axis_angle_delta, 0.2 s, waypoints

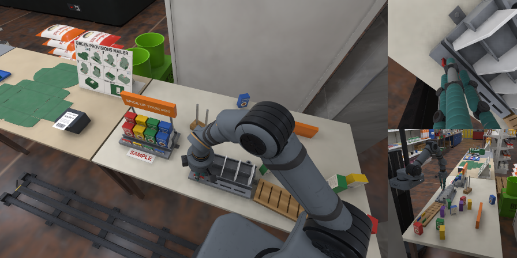R 270 344 58, 0 0 -100, 98 22 0, 24. Base. Camera 3 208 816, 50 31 -81, 52 -85 0

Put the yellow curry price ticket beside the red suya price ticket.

position: 0.1 -0.6 1.8; gripper: 2.8
